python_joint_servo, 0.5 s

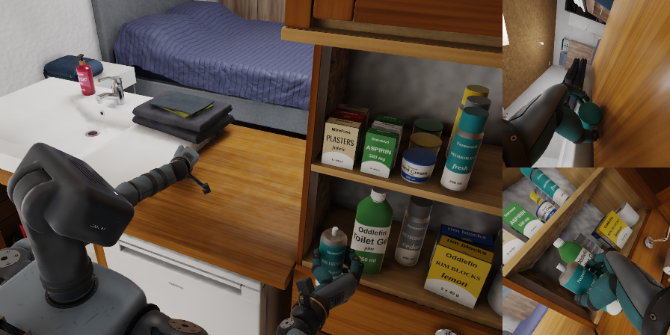R joints 52 106 -77 139 -32 -53 -151, 441 -334 128, 90 44 0, 44 -90 1, 49, tips 15 16 124, 21 79 125, 4 80 125, -12 80 122, -27 77 109. L joints 85 4 -101 13 36 -36 36, 754 258 8, 35 58 -73, -92 8 -38, 62, tips 14 -8 125, 24 -85 126, 6 -85 125, -10 -40 66, -21 -39 60. Torso joints 671. Camera -250 -459 777, 77 36 -53, 42 -91 0
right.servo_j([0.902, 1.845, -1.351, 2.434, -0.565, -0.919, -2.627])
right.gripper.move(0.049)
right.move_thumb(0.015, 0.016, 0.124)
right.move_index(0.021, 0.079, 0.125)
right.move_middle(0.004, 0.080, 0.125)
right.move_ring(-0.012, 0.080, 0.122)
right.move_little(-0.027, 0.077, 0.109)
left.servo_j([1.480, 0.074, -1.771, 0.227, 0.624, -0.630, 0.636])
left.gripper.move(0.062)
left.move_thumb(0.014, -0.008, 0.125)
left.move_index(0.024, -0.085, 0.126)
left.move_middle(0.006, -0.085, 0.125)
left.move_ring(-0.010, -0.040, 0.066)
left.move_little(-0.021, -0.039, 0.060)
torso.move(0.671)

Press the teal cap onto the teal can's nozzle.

right.servo_j([0.894, 1.844, -1.338, 2.435, -0.560, -0.920, -2.630])
right.gripper.move(0.034)
right.move_thumb(0.019, 0.065, 0.104)
right.move_index(0.020, 0.051, 0.118)
right.move_middle(0.004, 0.064, 0.121)
right.move_ring(-0.011, 0.072, 0.121)
right.move_little(-0.027, 0.075, 0.110)
left.servo_j([1.514, 0.099, -2.007, 0.291, 0.788, -0.626, 0.722])
left.gripper.move(0.056)
left.move_thumb(0.015, -0.012, 0.125)
left.move_index(0.024, -0.082, 0.126)
left.move_middle(0.006, -0.080, 0.125)
left.move_ring(-0.010, -0.041, 0.066)
